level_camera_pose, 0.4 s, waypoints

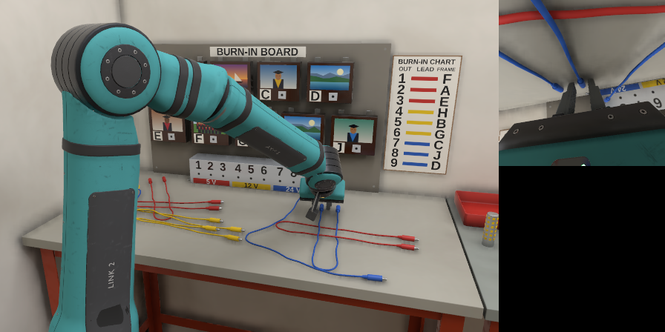R 195 460 1081, 14 71 69, -98 0 20, 24. Camera 1277, 0 30 95, 100 1 0
R549615520514571569402500520024

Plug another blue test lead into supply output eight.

R549616520514571569402500520000
